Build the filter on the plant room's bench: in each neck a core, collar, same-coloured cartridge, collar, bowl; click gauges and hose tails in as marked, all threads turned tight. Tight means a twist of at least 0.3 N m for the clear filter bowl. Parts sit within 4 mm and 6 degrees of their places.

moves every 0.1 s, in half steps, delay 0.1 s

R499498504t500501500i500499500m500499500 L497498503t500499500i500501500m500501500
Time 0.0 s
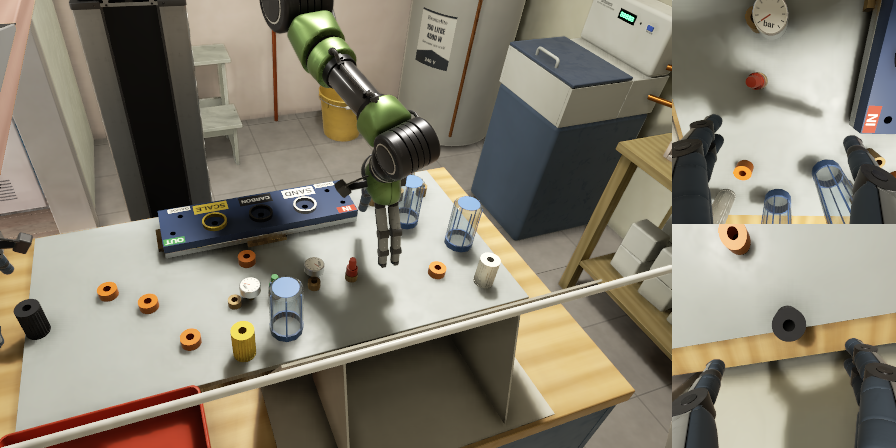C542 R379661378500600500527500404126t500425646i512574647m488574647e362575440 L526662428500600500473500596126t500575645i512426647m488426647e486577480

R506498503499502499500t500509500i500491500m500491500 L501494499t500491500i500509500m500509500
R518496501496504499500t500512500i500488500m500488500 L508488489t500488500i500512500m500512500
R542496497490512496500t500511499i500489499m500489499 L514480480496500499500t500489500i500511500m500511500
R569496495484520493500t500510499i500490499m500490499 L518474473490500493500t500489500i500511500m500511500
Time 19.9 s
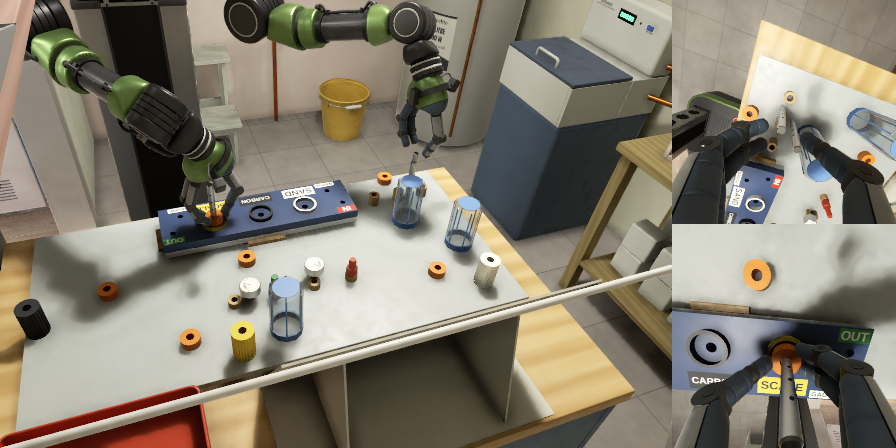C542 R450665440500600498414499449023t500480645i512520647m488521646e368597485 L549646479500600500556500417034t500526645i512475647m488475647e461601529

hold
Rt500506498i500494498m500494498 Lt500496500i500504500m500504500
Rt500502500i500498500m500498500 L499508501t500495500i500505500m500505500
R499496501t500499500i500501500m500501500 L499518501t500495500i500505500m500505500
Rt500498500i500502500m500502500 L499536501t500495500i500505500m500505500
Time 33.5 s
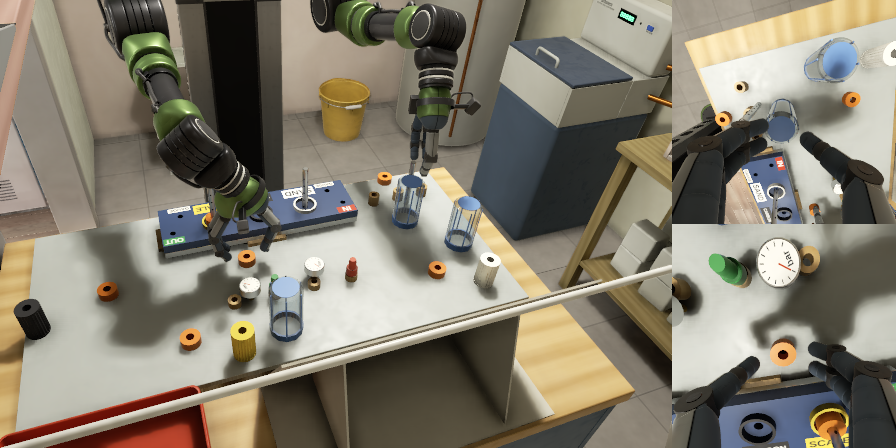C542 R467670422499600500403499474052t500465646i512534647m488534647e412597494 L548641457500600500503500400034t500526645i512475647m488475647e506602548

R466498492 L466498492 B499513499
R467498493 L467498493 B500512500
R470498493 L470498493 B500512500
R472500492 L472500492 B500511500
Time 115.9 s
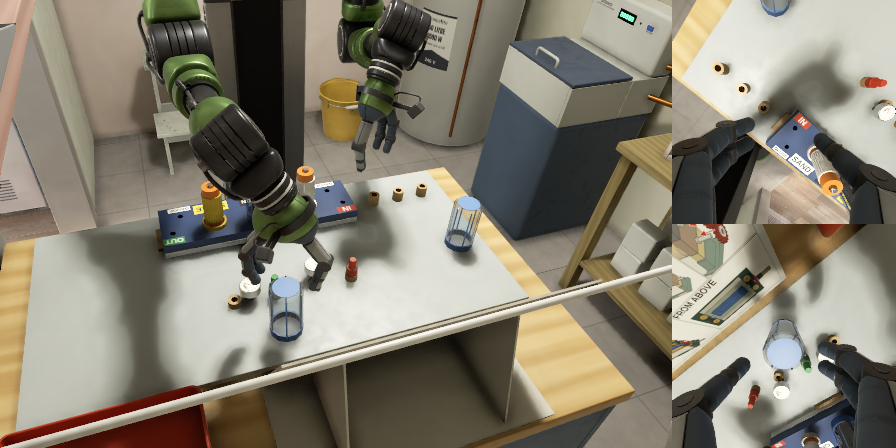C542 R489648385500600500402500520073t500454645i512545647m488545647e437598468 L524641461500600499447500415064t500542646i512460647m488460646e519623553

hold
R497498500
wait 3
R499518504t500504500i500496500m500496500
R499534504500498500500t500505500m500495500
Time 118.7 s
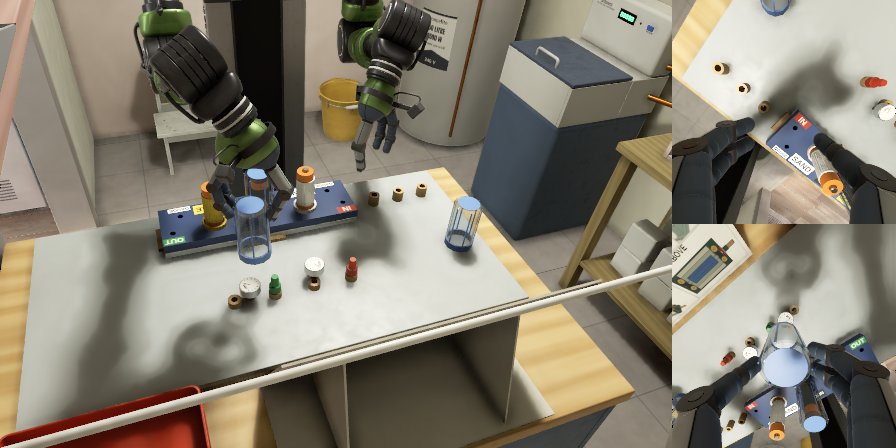C542 R472631407500600499402501518047t500468645i512533647m488532647e429611483 L524641461500600500447500415064t500542646i512460647m488460646e519623553

R426456609
R426456609
R427458605
R436464594
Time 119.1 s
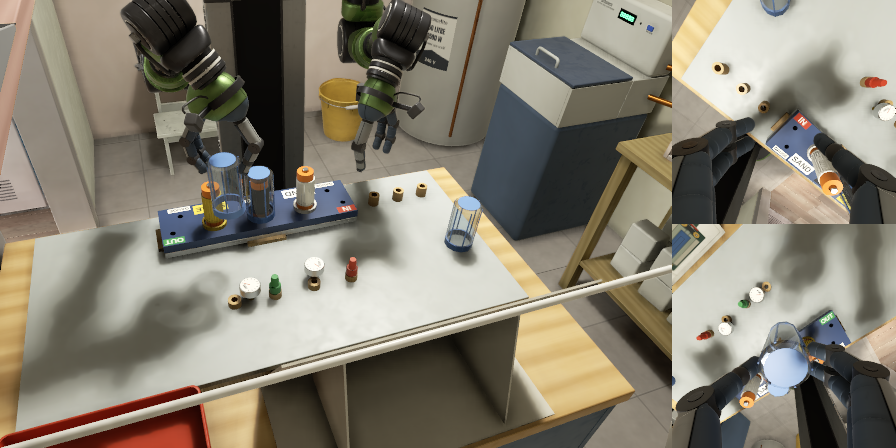C542 R460624425500600499402501518047t500468645i512533647m488532647e422617495 L524641461500600500447500415064t500542646i512460647m488460646e519623553

R447474580501502501500
R461488557
R475498537
R486502520
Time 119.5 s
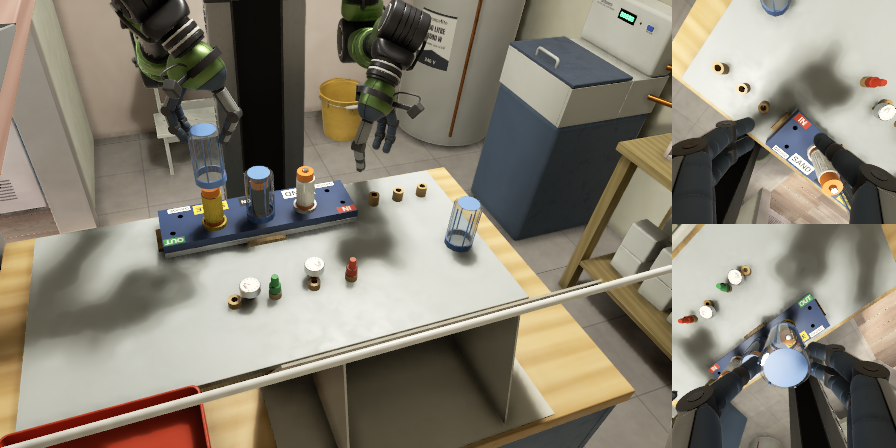C542 R451620438500600499402500519047t500468645i512533647m488532647e418620505 L524641461500600499447500415064t500542646i512460647m488460646e519623553

hold
hold
hold
hold
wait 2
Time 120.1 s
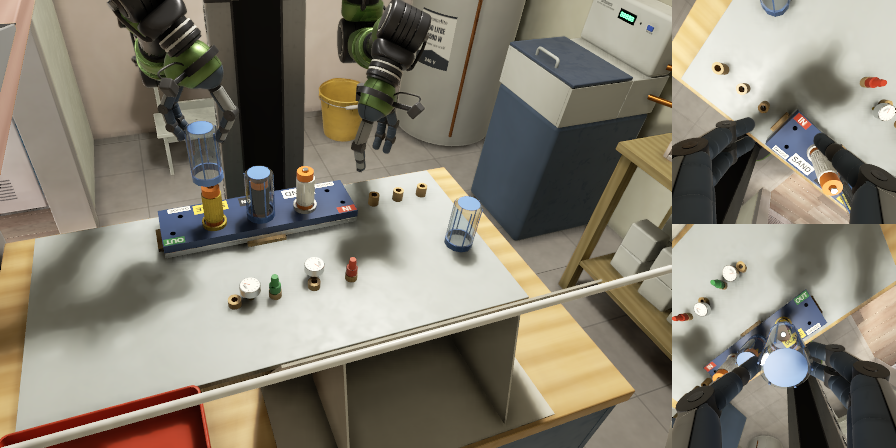C542 R449620439500600499402500519047t500468645i512533647m488532647e417621507 L524641461500600499447500415064t500542646i512460647m488460646e519623553

R503508503501498501500 L507496499500496500500t500505500i500494500m500495500
R506518503500494503500 L518492493500492500500
R506540503500486503500 L541494484500484500500
R503558503499480501500 L562502477500476500500
R501574504500476500500 L586512467500466500500
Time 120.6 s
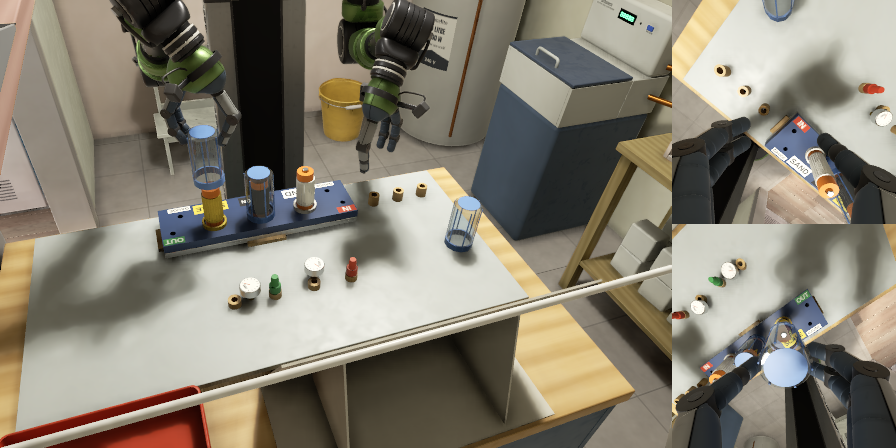C542 R450623440498600500401499516047t500468645i512533647m488532647e417621508 L527640459500600500451500413073t500546646i512455647m488456646e520623551

R499580504500474500500 L602516460500460500500m500499500
R500578503500474500500 L613520454500458500500
R500574503500476500500 L616520454500458500500
R500560503500482500500 L616522454500460500500
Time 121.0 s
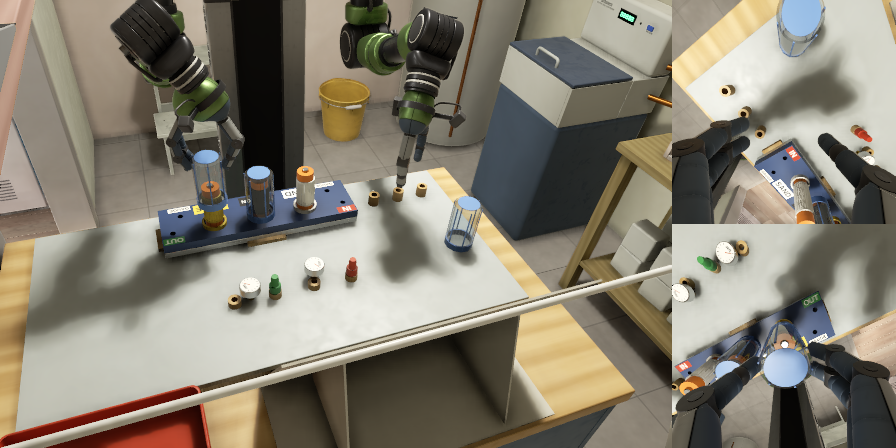C542 R450637440498600500400498501047t500468645i512533647m488532647e415622514 L543643453500600500471500404074t500546646i512455647m488455646e523622544

R499544504499486499500 L610520457500464500500
R499526504499490499500 L596516463499470499500
R500516503 L579512471499476499500
R499508501500502500500 L556508480500482497500
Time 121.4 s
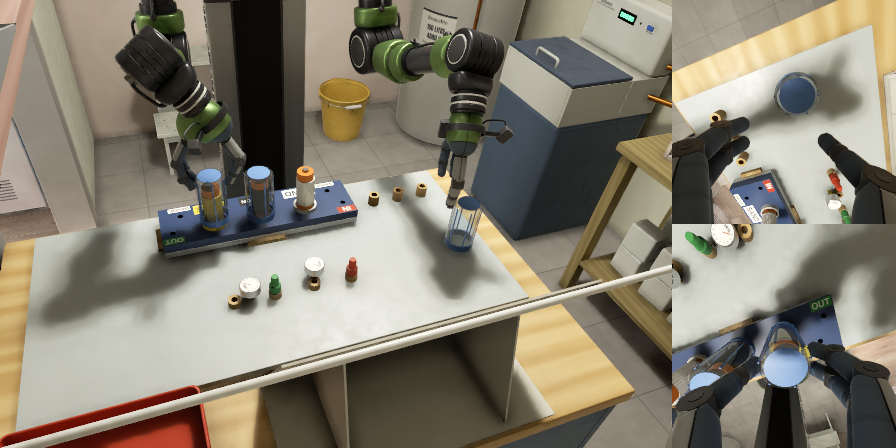C542 R450646440499600499400499491047t500468645i512533647m488532647e415622517 L562647445499600500493500400074t500546646i512455647m488455646e528620536

R500502503500516500500 L535506487500488497500
R500502503500550500500 L518504493
R501502504499584499500 L507500499
R500502503499608499500 L501498501
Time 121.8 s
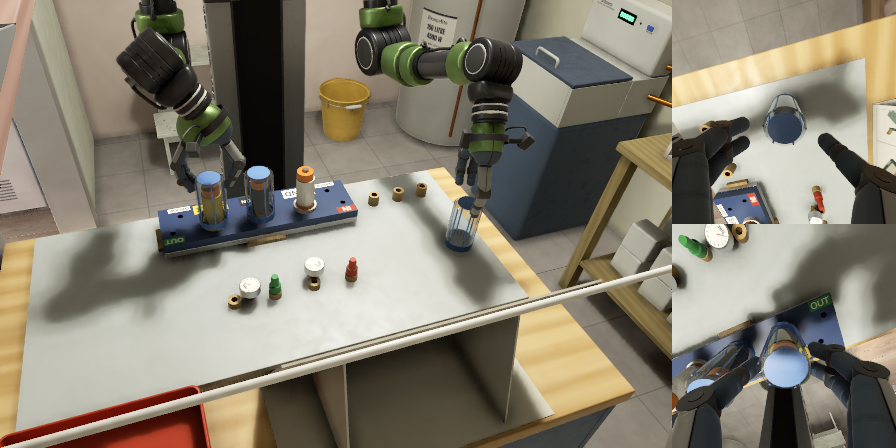C542 R450646440498600499400498500047t500469645i512533647m488532647e414622518 L570648442500600500501500400074t500546646i512455647m488455646e531619532

R500502506499614499500
R500500506497602497500
R500500506497582497500
R500496506499552499500
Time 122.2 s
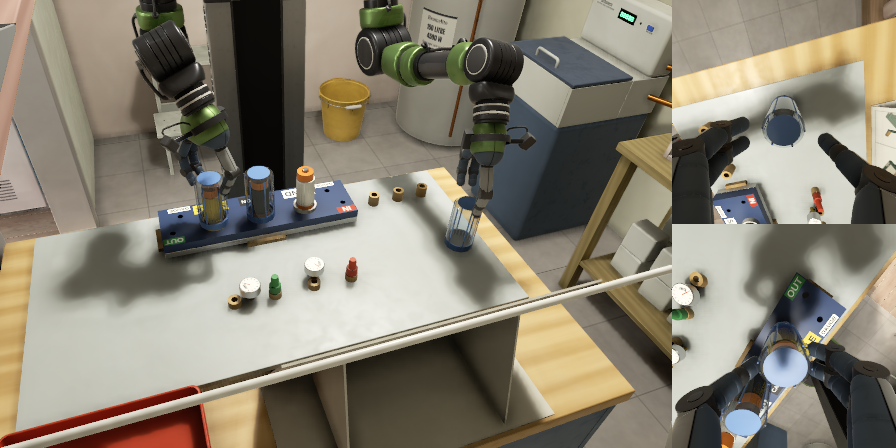C542 R450646439498600500419499559047t500468645i512533647m488532647e412623526 L571648442500600500502500400074t500546646i512455647m488455646e531619532

R500492506
hold
hold
hold
